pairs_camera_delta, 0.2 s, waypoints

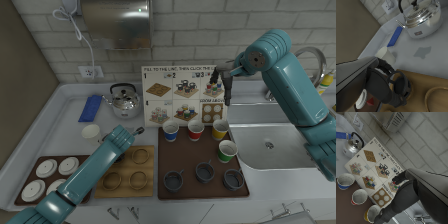R 179 -73 569, 0 68 73, -21 -72 67, 96, tips 15 -12 123, 21 106 124, 4 106 125. L -224 162 686, 0 68 73, 83 41 -37, 72, tips 15 -2 125, 24 -89 125, 6 -90 125. Base. Head -12 47. Camera 676, 0 -68 -73

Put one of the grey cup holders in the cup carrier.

L: position x=+0 y=+0 z=+0 grip=+18 thumb thumb_x=+0 thumb_y=+8 thumb_z=+0 index index_x=+0 index_y=-9 index_z=+0 middle middle_x=+0 middle_y=-10 middle_z=+0 | base forward=+0 left=+0 turn_left=+0.0 | head pan=+0.0 tilt=-0.1
